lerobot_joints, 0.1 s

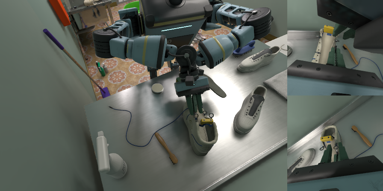R joints 135 24 -101 94 69 -68 -97, 642 -73 1079, 66 8 -75, -6 -99 -15, 22. L joints 132 5 -115 101 27 -71 -69, 612 -62 1033, 92 -18 -34, -19 -98 0, 4. Torso joints 415. Base. Camera 886 -278 1560, -60 4 -80, 17 98 -8
{"right_j1.pos": 135.1, "right_j2.pos": 24.2, "right_j3.pos": -101.1, "right_j4.pos": 94.0, "right_j5.pos": 68.6, "right_j6.pos": -68.0, "right_j7.pos": -96.7, "right_grip.pos": 20, "left_j1.pos": 132.0, "left_j2.pos": 5.3, "left_j3.pos": -114.9, "left_j4.pos": 100.7, "left_j5.pos": 26.6, "left_j6.pos": -71.1, "left_j7.pos": -69.2, "left_grip.pos": 4, "t1.pos": 414.9, "forward.pos": 0.0, "left.pos": 0.0, "turn_left.pos": 0.0}

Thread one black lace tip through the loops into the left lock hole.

{"right_j1.pos": 135.0, "right_j2.pos": 24.2, "right_j3.pos": -101.3, "right_j4.pos": 94.0, "right_j5.pos": 67.9, "right_j6.pos": -67.8, "right_j7.pos": -96.6, "right_grip.pos": 15, "left_j1.pos": 132.2, "left_j2.pos": 5.3, "left_j3.pos": -114.7, "left_j4.pos": 100.1, "left_j5.pos": 27.4, "left_j6.pos": -70.5, "left_j7.pos": -70.0, "left_grip.pos": 0, "t1.pos": 414.9, "forward.pos": -0.1, "left.pos": -0.3, "turn_left.pos": 0.0}
